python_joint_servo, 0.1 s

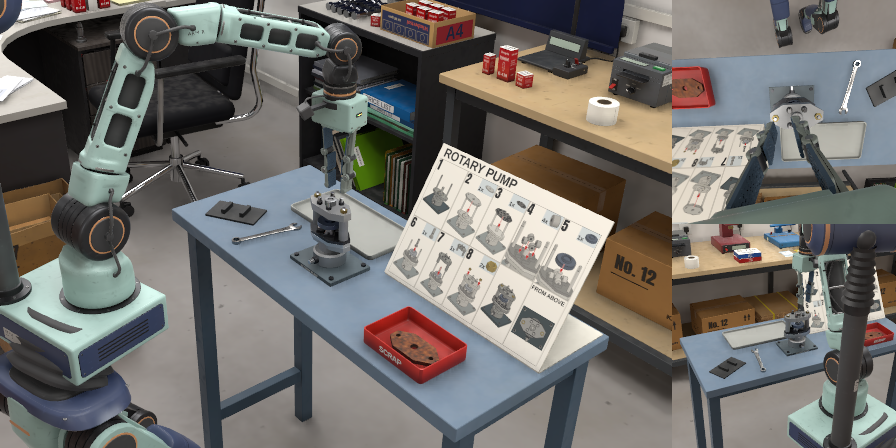R joints 8 20 -27 86 9 76 146, 463 -235 218, 0 0 -100, 4 100 0, 28. Torso joints 286. Base. Camera -782 -1147 981, 70 52 -49, 60 -80 2
arm.servo_j([0.132, 0.346, -0.480, 1.507, 0.164, 1.326, 2.550])
arm.gripper.move(0.028)
torso.move(0.286)
base.move(0.000, 0.000, 0.000)

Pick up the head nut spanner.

arm.servo_j([0.138, 0.309, -0.395, 1.538, 0.123, 1.319, 2.166])
arm.gripper.move(0.031)
